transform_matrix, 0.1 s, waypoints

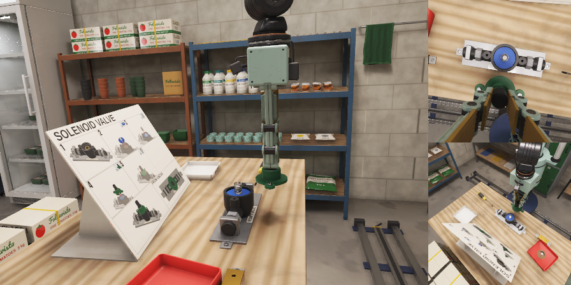R 589 247 158, 0 0 -100, 2 -100 0, 28. Camera 520 949 362, 27 -93 -23, -96 -27 -6
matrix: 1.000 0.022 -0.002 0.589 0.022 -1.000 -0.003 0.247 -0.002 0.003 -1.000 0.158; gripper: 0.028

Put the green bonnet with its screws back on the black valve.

matrix: 0.996 0.092 -0.004 0.655 0.092 -0.996 0.001 0.247 -0.004 -0.001 -1.000 0.167; gripper: 0.000
